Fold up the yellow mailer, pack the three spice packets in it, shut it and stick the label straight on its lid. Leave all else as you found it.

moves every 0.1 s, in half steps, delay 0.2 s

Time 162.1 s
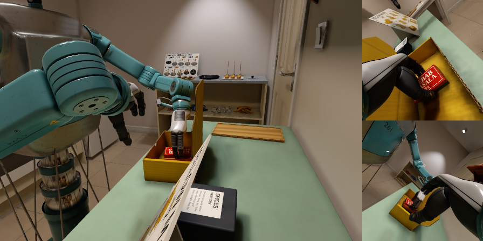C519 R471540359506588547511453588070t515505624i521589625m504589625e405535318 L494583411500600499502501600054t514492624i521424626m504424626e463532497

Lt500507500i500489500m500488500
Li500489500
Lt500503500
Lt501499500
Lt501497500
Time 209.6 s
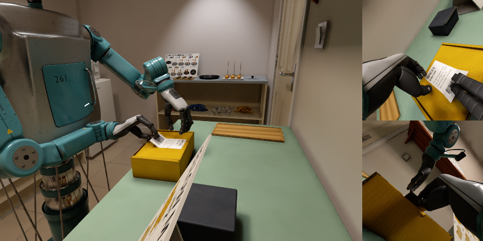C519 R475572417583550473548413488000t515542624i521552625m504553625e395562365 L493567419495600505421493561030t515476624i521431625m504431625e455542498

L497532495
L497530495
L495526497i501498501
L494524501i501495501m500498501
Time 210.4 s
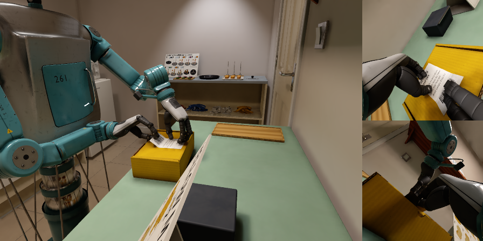C519 R474572417582550473548413488000t515542624i521552625m504553625e395562365 L493573415496600505423494563026t515476624i521436624m504433624e454543494

R502494500t500499500i500501500m500501500 Li501489503
R502492500t500499500i500502500m500501500 Li501488503
R500492500t500499500i500502500m500502500 Li501487503m500494503
Rt500499499i500503500m500503500 Li501486503
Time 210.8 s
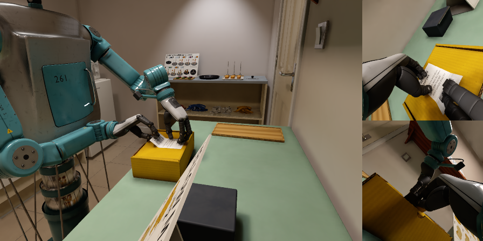C519 R475571417582550473548413488000t515540624i521553625m503553625e396562365 L493573415496600505423494563027t515476624i521435624m504433624e454543495

Rt500496499i500506500m500507500 Lm500493502
Rt500494499i500507500m500507500 Li501485502
Rt500494499 Li502484502m500493502
Rt500495500m501502500 L496526501i502483502
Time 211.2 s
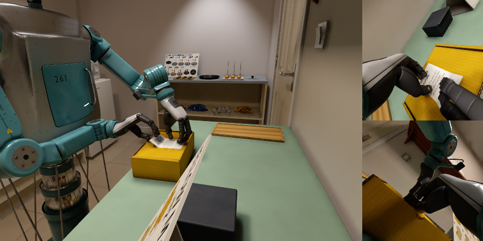C519 R475570417582550473548413488009t515534624i521558625m503558625e396562365 L493573415496600505423494563028t515476624i521435625m504432625e454543495

hold
Li502482502m500493503
hold
R500500498t500501500 Li502481502
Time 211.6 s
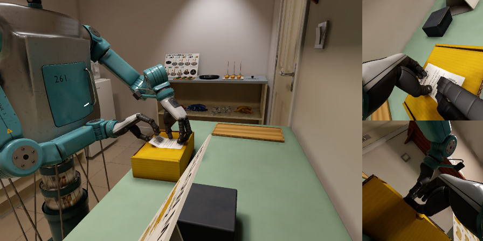C519 R475570417583549473548413488019t515528624i521562625m504562625e396562365 L493573415496600505423494563029t515476624i521433625m504431625e454543495

R498500498t500502500
Li501481502
R498500500t500503500 Lm500493503
R498500500 Li501481502
R498500500t500503500
R498500500 Li501480502
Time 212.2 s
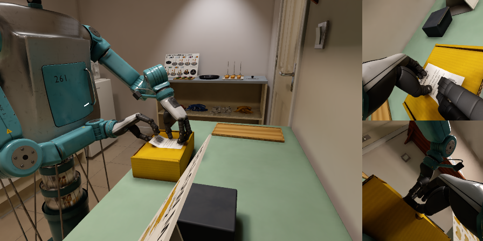C519 R474570417583549473548413488018t515529624i521562625m504562625e395562365 L493572415496600505423494563029t515476624i521433625m504431625e454543495

R498500500 Lm500492503
R498500500 Li501480502
R498500500
R498500500 Li501480501
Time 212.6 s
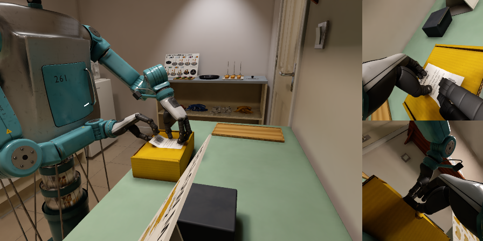C519 R474570418583549473548413488016t515531625i521562625m504562625e395562365 L493572415496600504423494564030t515476624i521432625m504431625e454543495

R496500499t499502499
hold
R496500501
hold
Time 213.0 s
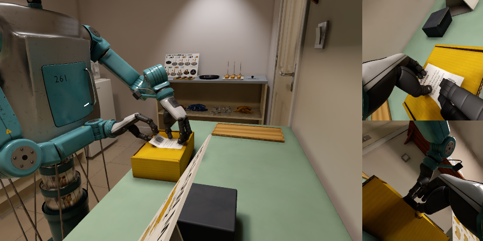C519 R473570418583549473548413488016t516531625i521562625m504562625e395562365 L493572415496600504423494564031t515476624i521430625m504430626e454543495

R496500501t499500500
Li501484502m501494502
Rt500499500 Li501485502
hold
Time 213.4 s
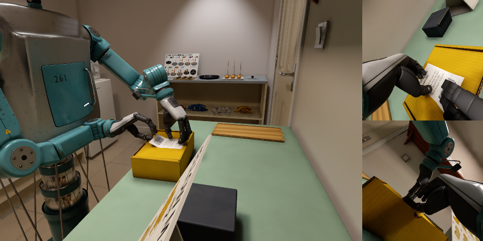C519 R472570418583549473548413488015t515532624i521562625m504562625e394562365 L493572415496600504423494564032t515476624i521428625m504430626e454543495

Li501485501
Li501485501m500496501
Li501486501
hold
R503502497 Lm500497501
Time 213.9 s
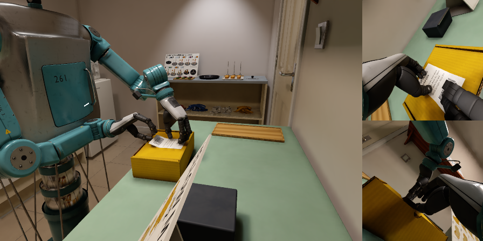C519 R472570418583550473548413488016t515531624i521562625m504562625e394562365 L493572415496600504423494564032t515476624i521429626m505429626e454543495

R505502497 Li502487501
Lm499497501
hold
Lm499497501
Li502488501
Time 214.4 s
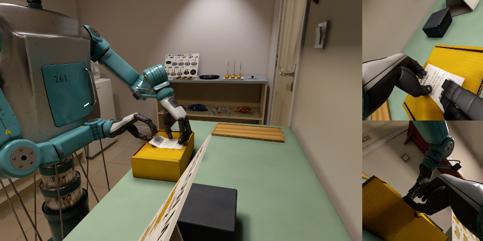C519 R472570418583550473548413488016t515531624i521562625m504562625e394562365 L493572415496600504423494564032t515476624i521429625m504430625e454543495

R500502500 Lm500498501
R494502501
R488500503 Li502488502
R486500503
R486496483 L495514503i501489502m499498501
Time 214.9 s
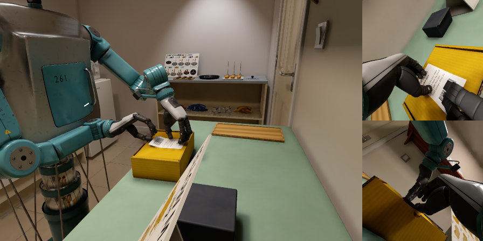C519 R471570418582550473548413488016t515531624i521562625m504562625e394563365 L493572415496600504423494564031t515476624i521430625m504430625e454543495

R482484447500496502500 L492494502m499499501
R477478413501488504500e480482390 L478484501502500502500
R468478394503478505500e474462354 L457486499497500497500i501497501m500502500
R465480387503472505500e466438338 L447500502496498493500i499508499m501502499
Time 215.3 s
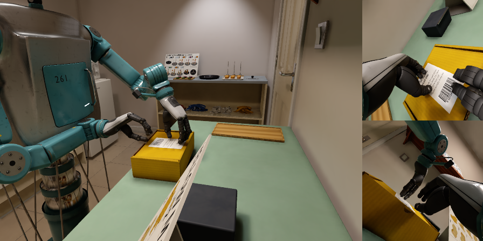C519 R467568411582551475550414489016t515531624i521562625m504562625e391563360 L492571415494600505423492563036t515476624i522421627m503428626e454543495

R466480385504470507500e460412339 L455512502497498495500i499511498
R468482384504470507500e456388348 L471520500497500497500
R468482382504470507500e451366363 L486528501
R474486410501478506500e460384404 L496526501
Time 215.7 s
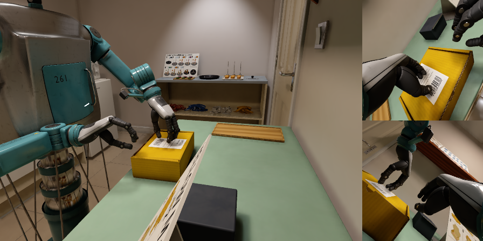C519 R460563388583556494555417497016t515531624i521562625m504562625e384550327 L482572415499600502422497563032t515476624i521429626m504430625e451546497

R488494454
R499502488500498500500 L498518502500500502500
L497518505497500497500t500498500i500501500m500501500
L497518505494500493500t501492499i500504500m500502500
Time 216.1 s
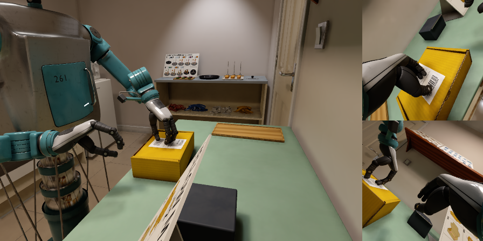C519 R455561374581558505558419504016t515531624i521562625m504562625e376528306 L482573415501600500422500563030t515476624i521431625m504431625e449547498

L497518505494500491500t501486497i500508499m500504499
L498518502496500493500
Lt501502501i500495501m500497501
L504518499500500498500t500507502
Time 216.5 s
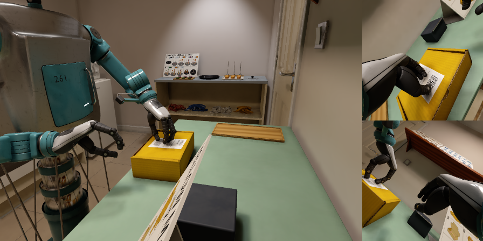C519 R455561374581558505558419504016t515531624i521562625m504562625e376528306 L481573415506600496423507563022t515472623i521437624m504434624e446548501

R502500500 Lt500510503
Lt501510503
R502498498t500494500i500506500m500507500 L502502508t501516502i500494500m500494500
R501496494t500488500i500512500m500512500 L505476515t501524502i500489500m500489500
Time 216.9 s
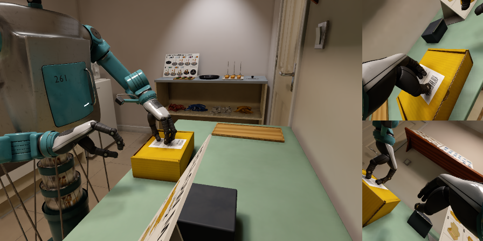C519 R456561374581558505558419504016t515531624i521562625m504562625e376528306 L481573415507600495423509563025t515471623i521431625m504431625e446549502

R498494490t501487500i500513500m500513500 L518456535500500500500t500525500
R496494491 L533454564500500500500t499507500
R498494490t500496500 L544464587502500502500t499496499
R498494490 L549468593503500503500t499493500e509456578
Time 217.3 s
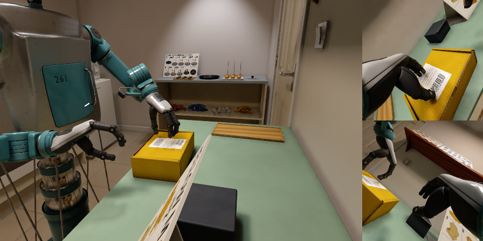C519 R455560372581558505558419504040t515520624i521574625m504574625e376527305 L484567420507600496423508563058t516494625i521421625m504421625e448547504

R498494490 L549468593t500495500e507452578
R498494490 L549468593503500503500e500454574
R498494490 L548470594503500503500
R498494490 L549468593
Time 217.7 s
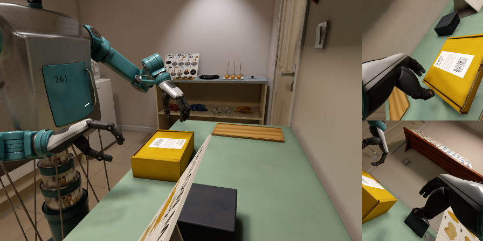C519 R455559370581558505558419504044t515517624i521576625m504576625e375524304 L494560440505600497423506563053t515487625i521420625m504420625e449538520

R498496492 L537476574502500502500
L518488537
hold
L502500500
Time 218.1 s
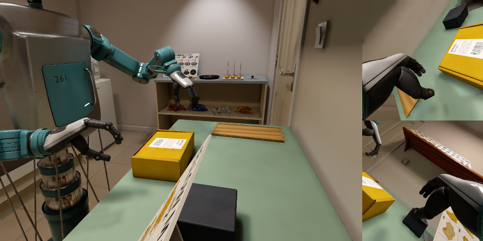C519 R454558368581558505558419504044t515517624i521576625m504576625e374522303 L502555457503600499423504563052t515487625i521420625m504420625e448529533

hold
hold
hold
R496500501 L498502498
hold
